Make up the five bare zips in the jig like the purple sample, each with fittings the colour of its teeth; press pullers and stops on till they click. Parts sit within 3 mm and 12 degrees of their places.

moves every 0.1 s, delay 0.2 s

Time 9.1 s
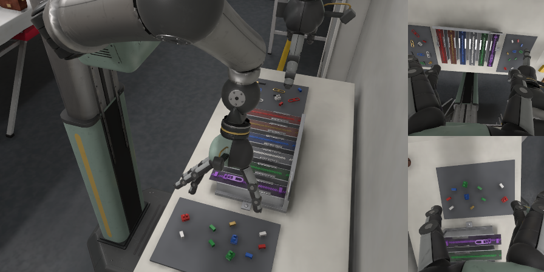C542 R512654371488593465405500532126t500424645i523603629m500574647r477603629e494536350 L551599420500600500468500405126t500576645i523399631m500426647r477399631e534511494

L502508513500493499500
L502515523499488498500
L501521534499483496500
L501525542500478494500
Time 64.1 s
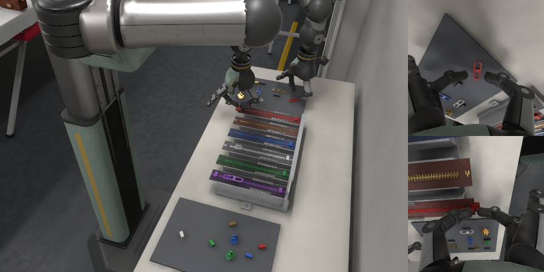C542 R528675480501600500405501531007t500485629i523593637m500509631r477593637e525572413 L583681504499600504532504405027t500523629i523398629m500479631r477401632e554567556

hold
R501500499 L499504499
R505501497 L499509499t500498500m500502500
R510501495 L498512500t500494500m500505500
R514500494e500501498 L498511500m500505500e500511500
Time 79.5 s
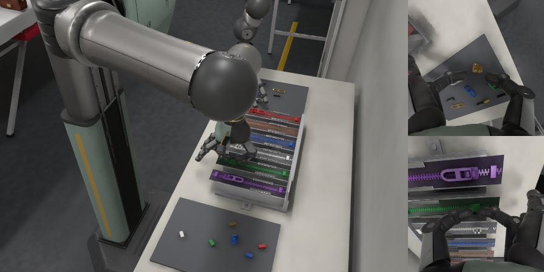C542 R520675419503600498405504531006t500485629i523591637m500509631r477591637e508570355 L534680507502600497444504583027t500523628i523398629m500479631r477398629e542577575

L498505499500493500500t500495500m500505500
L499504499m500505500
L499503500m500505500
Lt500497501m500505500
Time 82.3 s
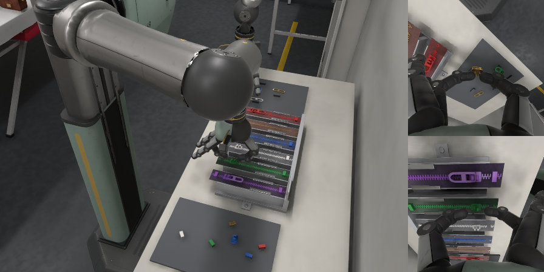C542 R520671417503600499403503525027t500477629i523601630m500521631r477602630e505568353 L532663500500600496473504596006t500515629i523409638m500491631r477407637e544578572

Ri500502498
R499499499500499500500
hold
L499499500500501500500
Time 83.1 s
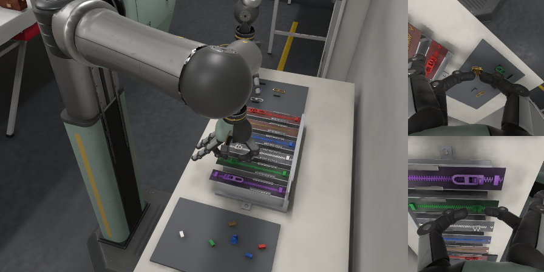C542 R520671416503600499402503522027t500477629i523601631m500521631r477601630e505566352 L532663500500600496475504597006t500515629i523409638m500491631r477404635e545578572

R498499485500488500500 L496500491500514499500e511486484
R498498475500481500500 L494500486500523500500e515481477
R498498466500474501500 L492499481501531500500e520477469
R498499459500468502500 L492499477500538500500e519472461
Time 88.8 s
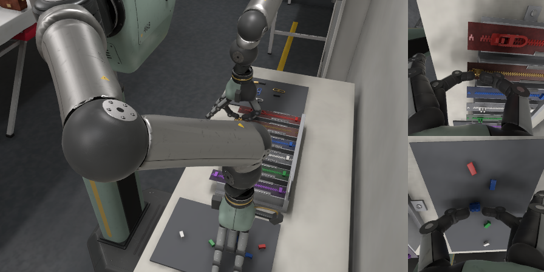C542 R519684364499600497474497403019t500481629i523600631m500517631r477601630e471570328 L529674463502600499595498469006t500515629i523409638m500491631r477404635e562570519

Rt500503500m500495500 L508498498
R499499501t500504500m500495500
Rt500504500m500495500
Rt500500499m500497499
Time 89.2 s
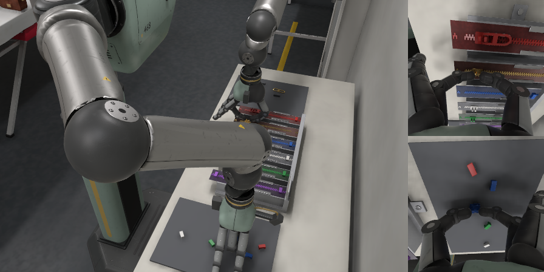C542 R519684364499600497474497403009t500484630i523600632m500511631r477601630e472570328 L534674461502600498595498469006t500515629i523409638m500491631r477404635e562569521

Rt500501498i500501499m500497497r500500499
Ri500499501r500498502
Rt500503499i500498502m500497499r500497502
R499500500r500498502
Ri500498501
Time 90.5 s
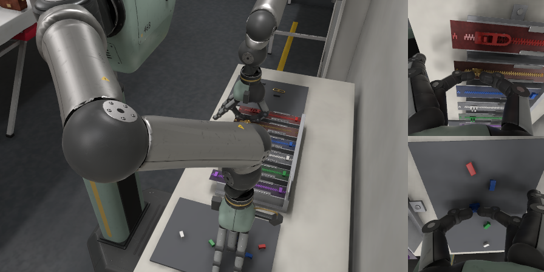C542 R519684363499600497474497403007t500485629i523592637m500509631r477595636e471570327 L534674461502600498595498469006t500515629i523409638m500491631r477404635e562569521

R499476510500504500500 L499496501t500502500m500498500
R499468519500510500500 L499493501t500504500i500495496m500494500r500497498
R498469533500517500500 L501492506500497500500t500507500i500491494m500491500r500495496
R497476548500524500500e528488513 L505492513500493500500t500508500i500491494m500490500r500495496
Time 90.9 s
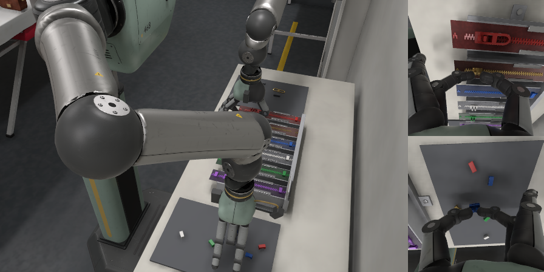C542 R519677365499600497472497404007t500485629i523590639m500509631r477591638e470567327 L534673461502600498595498469008t500516630i523409638m500490631r477404635e562568521

R497487557500528501500 L510493523500487501500t500505500i500493495
R498494560500530501500 L516495535500479501500i500497497r500497497
R497499558500530501500 L519498545500474501500i500498498e491497550
R497499559500531500500e545497537 L522498551500469501500i500498498r500497497e487497559
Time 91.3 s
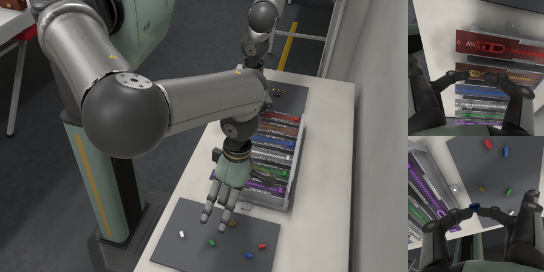C542 R518667387498600497438497422007t500485629i523591638m500509631r477591639e485564335 L538670468501600499599499484026t500523629i523399631m500480631r477400631e561566533

R496499559500532500500e545494541 L523498554500467501500i500496496e480501564
R496498558500531500500e540500540 L523499554500467501500t500499500e475501560
R496499558501530500500e537504544 L523500553500467501500e471502553
R497500558501531500500e535497550 L524500553500467501500i500497498e468504550
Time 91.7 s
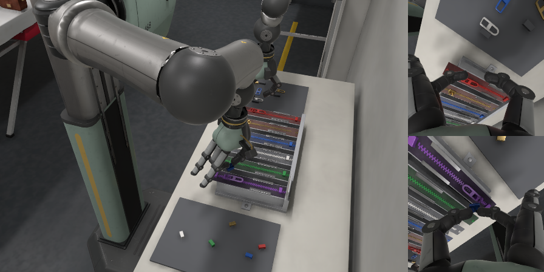C542 R517667409497600498411496454007t500485629i523591638m500509631r477591639e501563348 L547669487500600499597500525027t500524629i523400632m500479631r477400632e555565554

R497501556501530500500e530499551 L524502552500468501500e468505542
R497503555500529500500 L523507551500468501500e471506534
R497508547500526500500 L519514541500474501500
R497513535501520500500 L513520528500482500500
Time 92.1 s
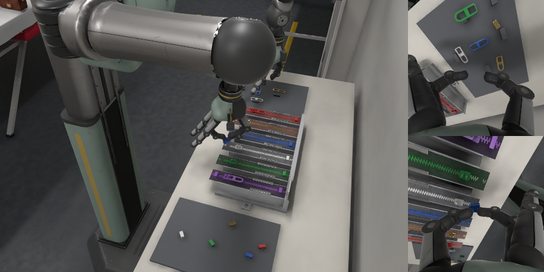C542 R515667435496600500400496498007t500485629i523591638m500509631r477591639e516563370 L558670511499600498573502569026t500523629i523399630m500479631r477400631e541567577

R498514521501513500500 L507520516500489500500
R499512509501506500500 L502515506
R499508503501502500500 L500509501501499499500
R498504500 L499503499
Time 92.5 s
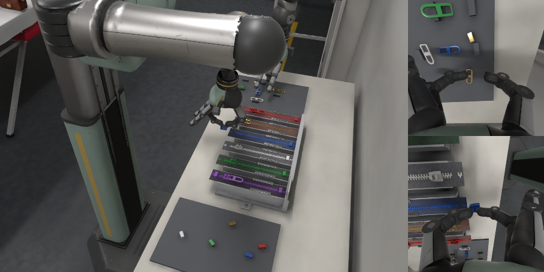C542 R515672452496600500404496529007t500485629i523591638m500509631r477591639e522570384 L565678526498600496548504587026t500523629i523397629m500479631r477400631e534570584

R498500500500500499500 L498500500
R499499500
hold
hold
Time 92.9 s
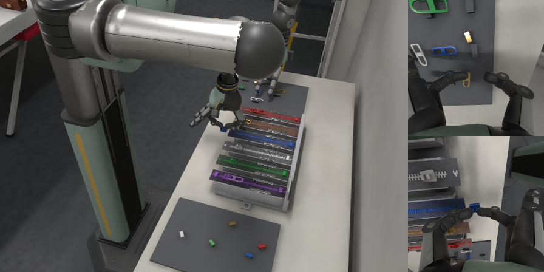C542 R515674453496600501405496531007t500485629i523591638m500509631r477591639e522572385 L565681526499600497548503588026t500523629i523397629m500479631r477400631e534571583

hold
R498499498 L499498497
R498499498
hold
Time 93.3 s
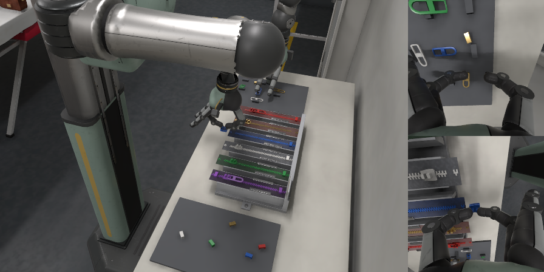C542 R515674453496600501405496530007t500485629i523591638m500509631r477591639e522572386 L565681526499600497548503588026t500523629i523397629m500479631r477400631e534571584

hold
hold
R500500498499500498500
R501501496499500496500
R501501497499500496500
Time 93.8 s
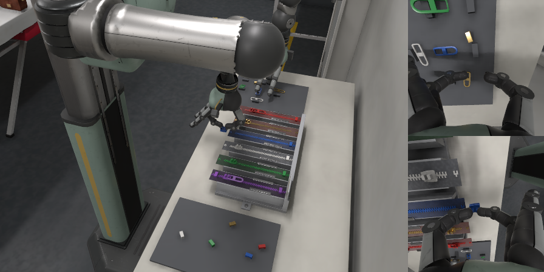C542 R515674452498600500405498530007t500485629i523591638m500509631r477591639e522572386 L565681526499600497548503588026t500523629i523397629m500479631r477400631e535571583

R502500497
R502500498
R502500498
R501499499
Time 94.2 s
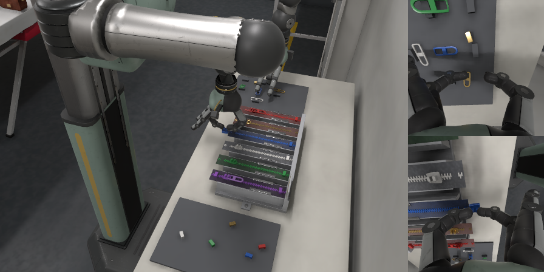C542 R516675451501600500405501531007t500485629i523591638m500509631r477591639e522572386 L565681526499600497548503588026t500523629i523397629m500479631r477400631e535571583

R501499499
R502499498
R502499498
R502500498
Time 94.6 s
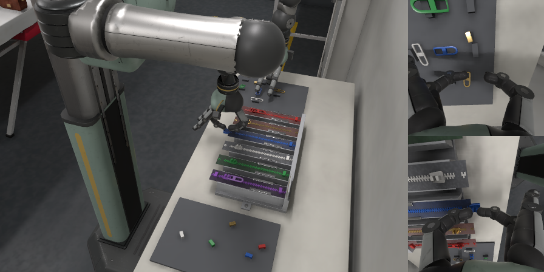C542 R517675451501600500405501530007t500485629i523591638m500509631r477591639e522572385 L565681526499600497548503588026t500523629i523397629m500479631r477400631e535571583

R502500498
R501499498
R500499499
hold
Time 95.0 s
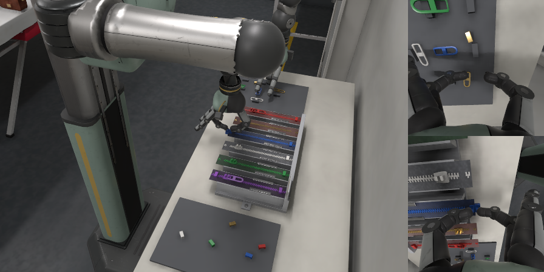C542 R519675451501600500405501530007t500485629i523591638m500509631r477591639e522571385 L565681526499600497548503588026t500523629i523397629m500479631r477400631e535571583

hold
R502500499
R505501497
R510501495
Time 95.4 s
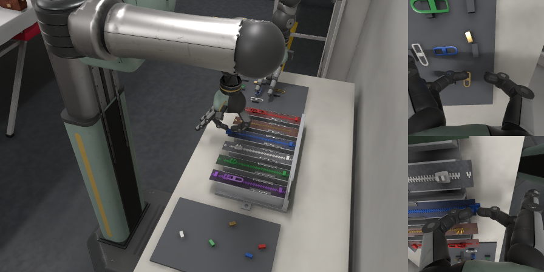C542 R519675450501600499405501530007t500485629i523591638m500509631r477591639e522571385 L565681526499600497548503588026t500523629i523397629m500479631r477400631e535571583

R514500494
R517499493 L499499499
R515499494
R511499495
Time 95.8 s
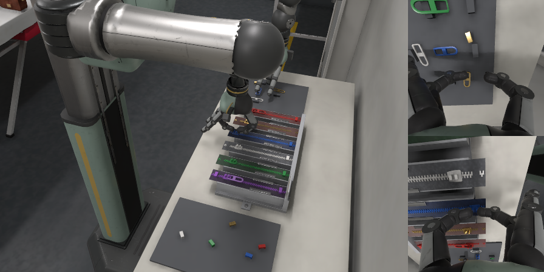C542 R524675449501600500405501531007t500485629i523591638m500509630r477591639e522571383 L565681526499600497548503588026t500523629i523397629m500479631r477400631e535571583

R507499497
R503499498
hold
hold
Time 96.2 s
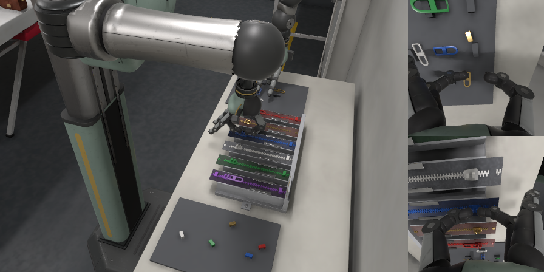C542 R529675447501600499405501531007t500485629i523591638m500509631r477591639e521570382 L565681526499600497548503588026t500523629i523397629m500479631r477400631e535571583

L499504500
L499509500
L499510499
L499509499
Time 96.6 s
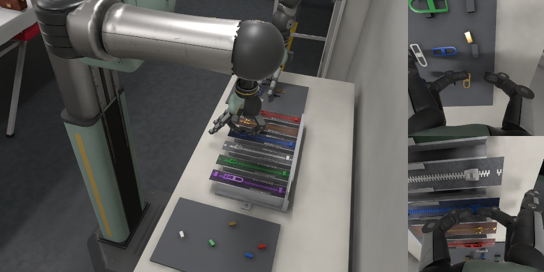C542 R529675447501600499405501531007t500485629i523591638m500509631r477591639e521570382 L565683526498600497548503588026t500523629i523397629m500479631r477400631e535572583

L499506500
L499503499499499500500
L501501498
L504499497500500500500
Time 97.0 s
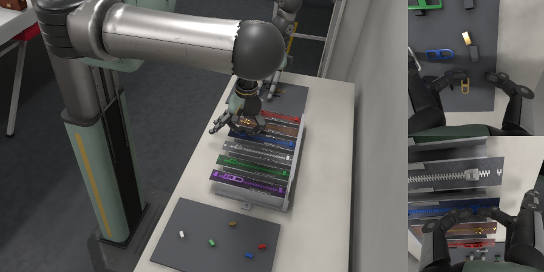C542 R529675447501600499405501530007t500485629i523591638m500509631r477591639e521570382 L565686526498600497548503588026t500523629i523397629m500479631r477400631e536573582

L505499496
L505499496
L505499496
L504499496
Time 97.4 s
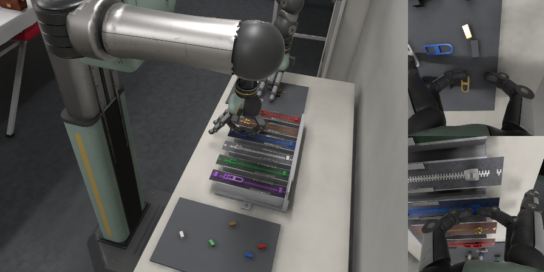C542 R529675447501600499405501530007t500485629i523591638m500509631r477591639e521570382 L567686524498600497547504588026t500522629i523397629m500479631r477400631e537573581

L504499496
L505499497
L506499496t500501500
L505499496e507498492
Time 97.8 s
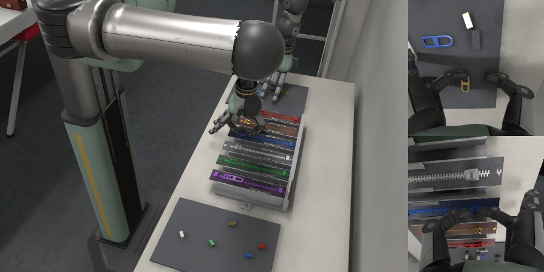C542 R529675447501600499405501530007t500485629i523591638m500509631r477591639e521570382 L570686523498600497547504588026t500522629i523397629m500479631r477400631e539573579

L505499496
L505499497
L504499496
L504498496
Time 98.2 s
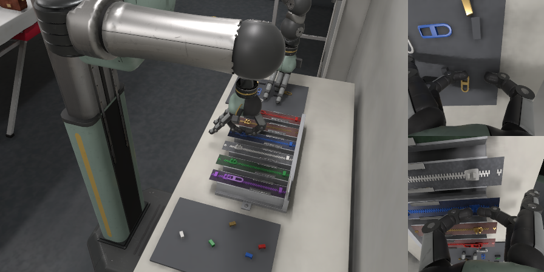C542 R529675447501600499405501531007t500485629i523591638m500509631r477591639e521570382 L572686522498600497547504588027t500523629i523397629m500479631r477400631e541573577

L501497498
L499495500
L498490501
L499487499
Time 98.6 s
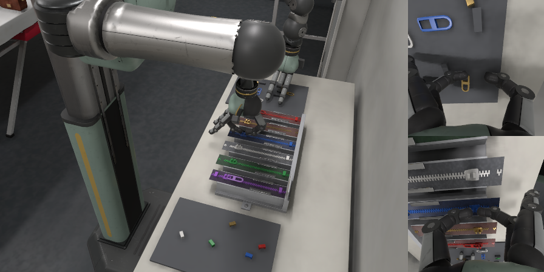C542 R529675447501600499405501530007t500485629i523591638m500509631r477591639e521570382 L574686521498600497547504588027t500523629i523397629m500479631r477400631e542573575

L501489490
L504492482
R499499499 L505495482
L504498486
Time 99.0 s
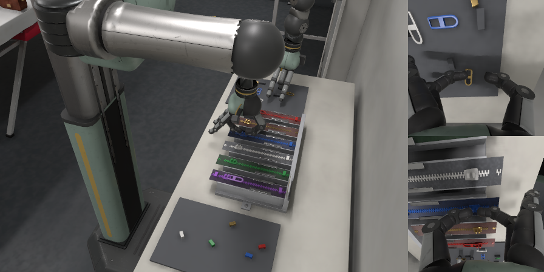C542 R529675447501600499405501530007t500485629i523591638m500509631r477591639e521570382 L574681518498600497547504588027t500523629i523397629m500479631r477400631e542571576

L501499493
Rm500497499 L499499498
hold
hold
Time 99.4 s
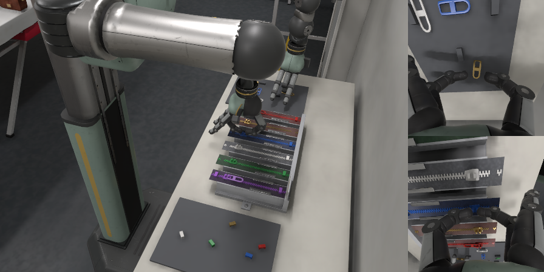C542 R529675447501600499405501531007t500485629i523591638m500509631r477591639e521570382 L576681514498600497547504588027t500523629i523397629m500479631r477400631e545571571

hold
hold
L498504499
L497509499t500498500m500502500r500497498
L497511499t500495500m500505500
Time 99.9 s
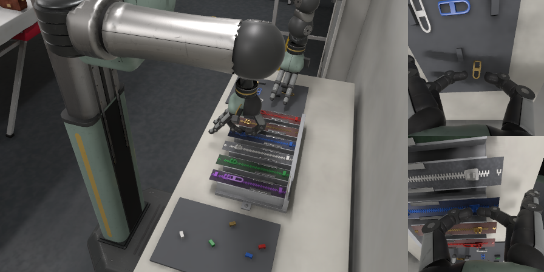C542 R529675447501600499405501530006t500485629i523591638m500509631r477591639e521570382 L576681514498600497547504588027t500523629i523397629m500479631r477400631e545571571

L498511499t500495500m500505500
L499507499t500496500m500505500e505501494
Re501499500 L499503500t500497500m500505500
Lm500505500e502501498
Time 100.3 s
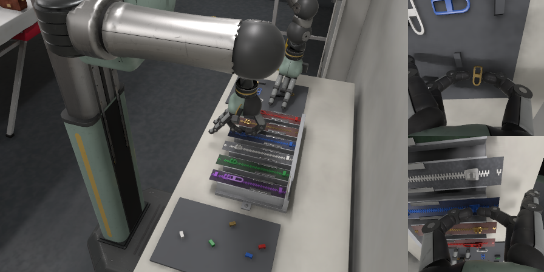C542 R529675447501600499405501530006t500485629i523591638m500509631r477591639e521570382 L576686513498600497547504588019t500519629i523397629m500483631r477398629e546574570

Lt500497501m500505500
Lt500497500m500506499
Lt500501500m500501499
Lt500500499i500503503m500503497r500503503
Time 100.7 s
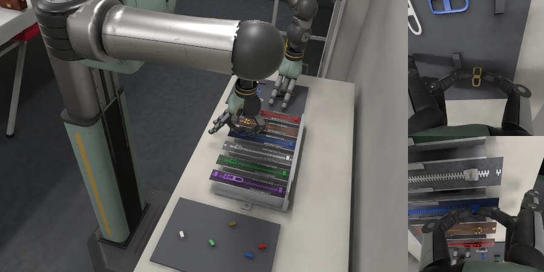C542 R529675447501600499405501530006t500485629i523591638m500509631r477591639e521570382 L576686513498600497547504588011t500517629i523397629m500488631r477397629e547573569

Li500506505r500506505
Ri500504497r500504497 Lt500498500i500506505m500504499r500506505
Rt500501500i500501499m500499500r500501499 L498496500
R499498500t500499500i500500501m500501500r500501500 L498492499i500505503r500505504
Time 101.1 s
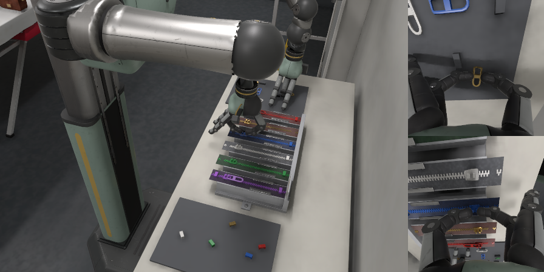C542 R529675447501600499405501530006t500485629i523591638m500509631r477591639e521570382 L576687513498600497547504588011t500517628i523401632m500489630r477401632e547573569

L498486498t500498499i500505503r500505503
R498497499t500498500i500501499m500502500 L497479497i500505503r500504503
R498494499t500496500i500507495m500506500r500506496 L493469491500499500500
R499492498t500493500i500509493m500509500r500508494 L487463482500498500500r500502501
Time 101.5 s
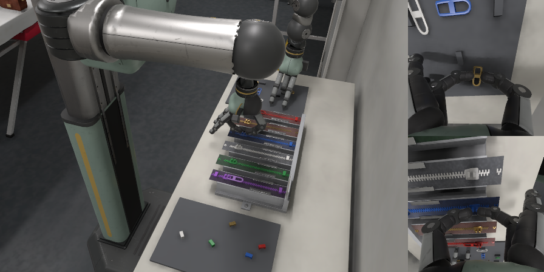C542 R529675447501600499405501530008t500484629i523590639m500510631r477591639e521570382 L575682513498600497547504588010t500517629i523407636m500489631r477407637e546572570

R497492491500498500500t500492500i500509493m500510500r500509493 L478469470501497500500
R495493482500496500500t500495500 L471479458500496500500e514490478
R494494468501492501500t500498500r500504496 L467488451500496500500e519494469
R492496454501489501500i500503497 L465496450500496501500e521499462
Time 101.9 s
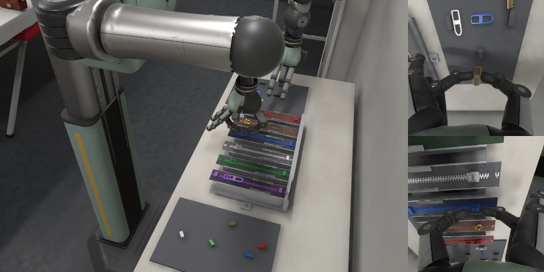C542 R529672445501600499404501529023t500478629i523598633m500519631r477599632e521568380 L569669503499600496544504590010t500517629i523409637m500489631r477410638e546567570

R490498446500487501500i500502498r500502498 L465499450500496500500e521500456
R489499441500485501500i500502498r500504496 L464500450500495500500
R489499440500485501500i500504496r500504496 L465500452499495500500
R488499438500485501500 L466501454499496500500
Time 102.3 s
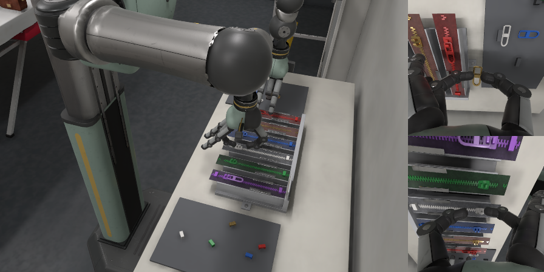C542 R526670424499600500401499512027t500477629i523600632m500521631r477599633e513565363 L554667481499600496538504592010t500517629i523409637m500489631r477410638e555565553

R488499439500485501500e457492458 L472503461499497500500
R489501440499485501500e457493463 L479506470499497500500
R490505443499485501500e459498469 L487507483
R491510447499486501500r500504496e461507473 L493507493
